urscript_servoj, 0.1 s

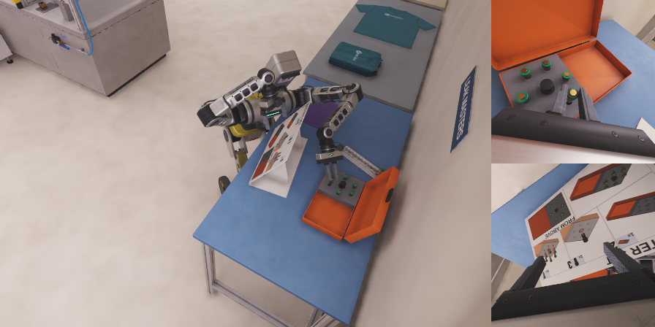R joints 141 37 -73 107 -56 104 -119, 292 -100 273, 40 16 -90, -37 93 0, 110. L joints 127 29 -117 105 -113 55 79, 570 77 93, 77 -12 -62, -16 -99 0, 20. Torso joints 236. Base. Camera 1128 -705 1218, -55 30 -78, 42 90 6
servoj([2.4566, 0.6519, -1.2781, 1.8731, -0.9696, 1.8132, -2.0830]) # right
rq_move(0) # right
servoj([2.2122, 0.4992, -2.0495, 1.8279, -1.9735, 0.9519, 1.3845]) # left
rq_move(207) # left
set_torso([0.236])
set_base([0.000, 0.000, 0.0000])

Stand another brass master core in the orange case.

servoj([2.4553, 0.6528, -1.2785, 1.8763, -0.9702, 1.8114, -2.0818]) # right
servoj([2.2020, 0.4960, -2.0761, 1.8430, -2.0096, 0.9345, 1.4241]) # left
rq_move(255) # left
set_base([0.000, 0.000, -0.0001])
